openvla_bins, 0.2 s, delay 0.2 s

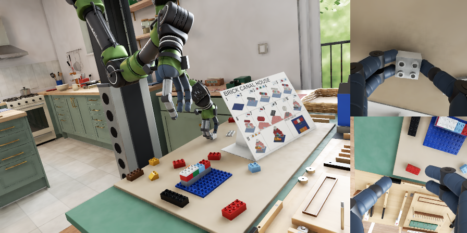R 10 -18 659, 17 95 25, 41 -30 86, 45, tips 0 -32 145, 12 30 146, -12 31 146. L 179 89 1235, 15 96 23, 69 -27 67, 25, tips 0 21 145, 12 -21 147, -12 -22 146. Base. Camera 467, -17 -95 -25

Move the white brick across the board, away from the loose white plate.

128 128 128 128 128 128 92 128 128 128 128 128 128 128 128 128 129 132 129 127 124 126 22 128 128 128 128 128 128 128 128 128 128 128 128
